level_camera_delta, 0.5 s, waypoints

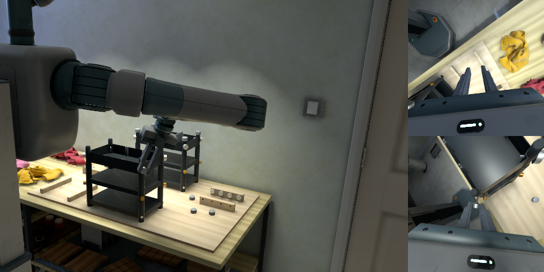R -203 481 1263, -39 92 5, 87 34 35, 23. L -692 498 1545, 0 100 0, -63 0 77, 32. Base. Camera 1511, 1 26 97, 100 -5 0

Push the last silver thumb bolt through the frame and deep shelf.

R495501514500500500477 L500500500500500500500 B500500500
